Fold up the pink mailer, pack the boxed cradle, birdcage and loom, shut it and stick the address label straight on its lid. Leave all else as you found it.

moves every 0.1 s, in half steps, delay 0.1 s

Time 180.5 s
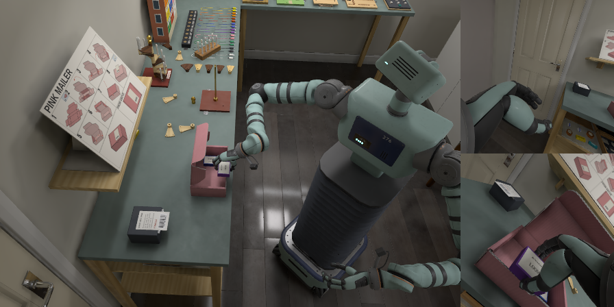C551 R497772450483599501402483505046t512508604i518566605m504566605e538735523 L585758344438550560573509568034t513484605i517437605m503438605e701751349

R433528494
R448544505t500514499m500496500
R469554506
R485548507
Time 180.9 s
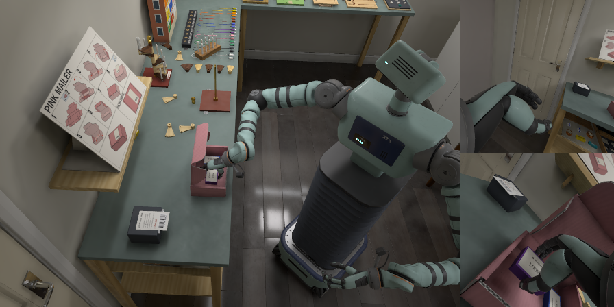C551 R487780448483599501402483505046t512508604i518566605m504567605e537737519 L585758344438550560573509568034t513484605i517437605m503438605e701751349

R493536507
R497518506
R500504503
hold
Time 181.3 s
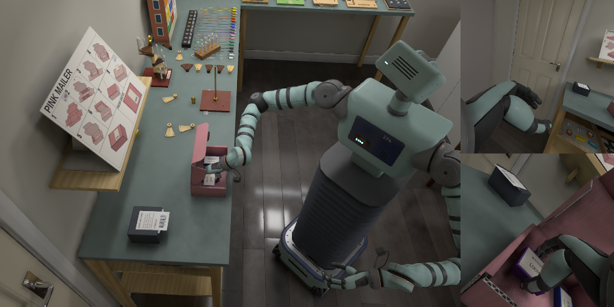C551 R485787449482598501402482505046t512508604i518566605m504567606e538740519 L585758344438550560573509568034t513484605i517437605m503438605e701751349

hold
hold
hold
R500496503
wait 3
R503508503
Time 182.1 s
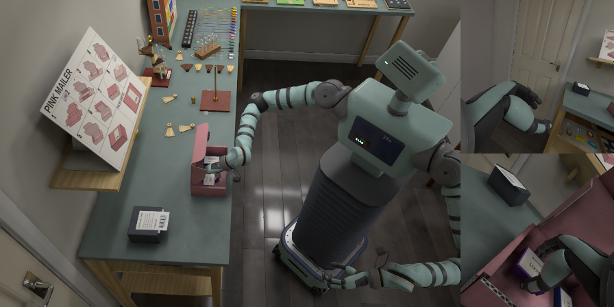C551 R485787449482598501402482505046t512508604i518566605m504567606e538740519 L585758344438550560573509568034t513484605i517437605m503438605e701751349

R504518501
R506522500
R506520500
R504512501
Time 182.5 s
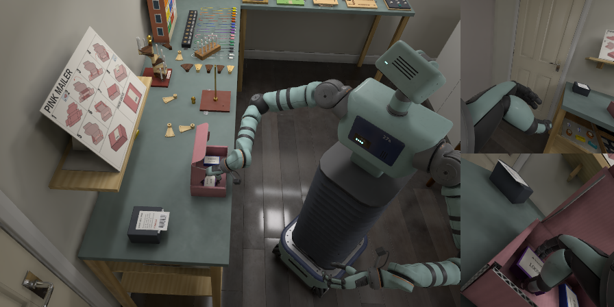C551 R485791449482598501402482505046t512508604i518566605m504567606e539741519 L585758344438550560573509568034t513484605i517437605m503438605e701751349

hold
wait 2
R501498501
hold
Rt502513499m500495499
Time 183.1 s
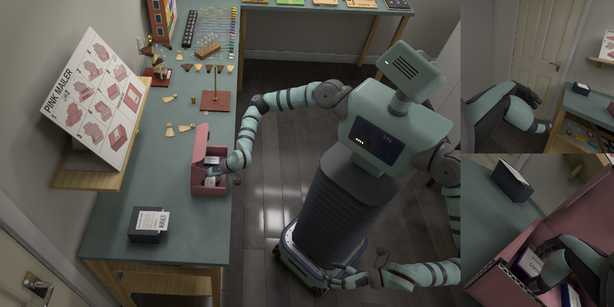C551 R486792449483598501402483505046t511508604i518566605m504567606e539742518 L585758344438550560573509568034t513484605i517437605m503438605e700751349

hold
R501496501
hold
hold
hold
